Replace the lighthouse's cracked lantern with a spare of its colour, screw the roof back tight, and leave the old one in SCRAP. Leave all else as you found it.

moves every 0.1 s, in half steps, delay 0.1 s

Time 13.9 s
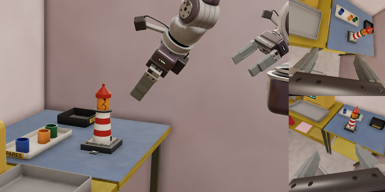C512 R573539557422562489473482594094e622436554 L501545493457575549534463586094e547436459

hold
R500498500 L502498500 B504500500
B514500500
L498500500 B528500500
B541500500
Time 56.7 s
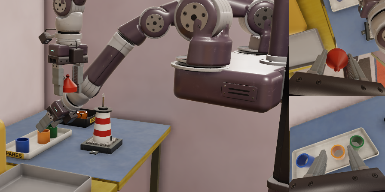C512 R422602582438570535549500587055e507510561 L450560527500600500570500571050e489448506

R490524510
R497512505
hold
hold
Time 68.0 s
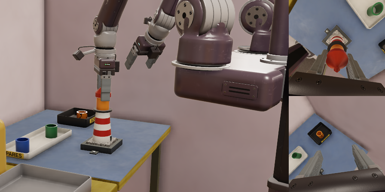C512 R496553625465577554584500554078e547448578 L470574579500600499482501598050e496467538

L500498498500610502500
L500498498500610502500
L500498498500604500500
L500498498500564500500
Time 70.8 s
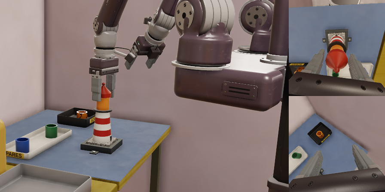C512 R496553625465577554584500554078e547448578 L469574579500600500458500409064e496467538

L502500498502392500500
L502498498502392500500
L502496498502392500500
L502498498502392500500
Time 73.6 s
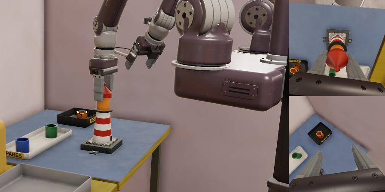C512 R496553625465577554584500554078e547448578 L470574579501600500450501414049e496467538

L500500498498610502500
L502498498500610502500
L501498496500610502500
L501498496500610502500
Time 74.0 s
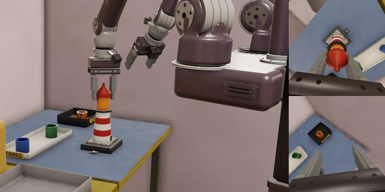C512 R496553625465577554584500554078e547449578 L469575579501600500403501478049e496467538

L502498498500610502500
L502500498500610502500
L500500498500610502500
L500498498500610502500
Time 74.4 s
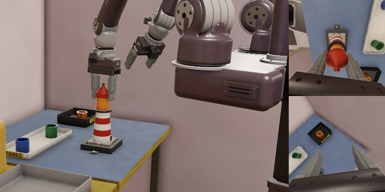C512 R496553625465577554584500554078e547448578 L470575579501600500417501556049e496467538

L500498498500610502500
L500498498500608502500
L500498498500608502500
L500498498500608502500
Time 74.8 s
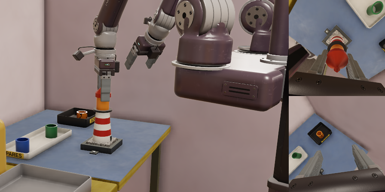C512 R496553625465577554584500554078e547449578 L470575579500600499494501600049e496467538

L500498498500610500500
L500498498500610500500
L500498498502600500500
L500498498502564500500
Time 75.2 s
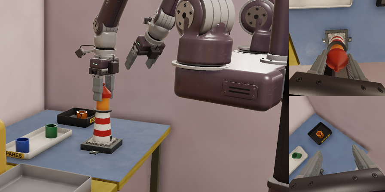C512 R496553625465577554584500554078e547449578 L469575579500600499566500575049e496467538

hold
L502498498500504500500
hold
hold
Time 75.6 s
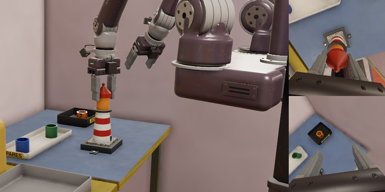C512 R496553625465577554584500554078e547449578 L469575579500600500574500567049e496467538

hold
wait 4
L502498498502490500514
L502498498502474500500
L502498498502442500500
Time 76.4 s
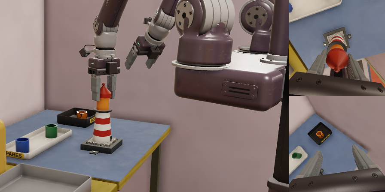C512 R496553625465577554584500554078e547449578 L469575579500600500568500573063e496467538

L502498498500410500500
L502498498500394500500
L502498498500392500500
L502498498502392500500
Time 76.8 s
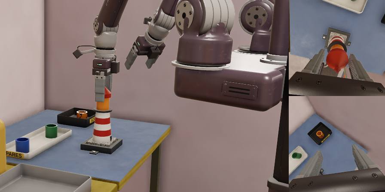C512 R496553625465577554584500554078e547449578 L470575579500600500502500600063e496467538

L502498498502392500500
L502498498500390498500
L502498498500392498500
L500498498500392500500
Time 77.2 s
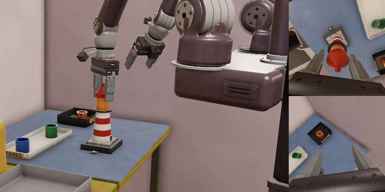C512 R496553625465577554584500554078e547449578 L470575579500600500437500577063e496467538

L500498498500390500500
L502498498502392500500
L502498498502392500500
L502498498500392500500
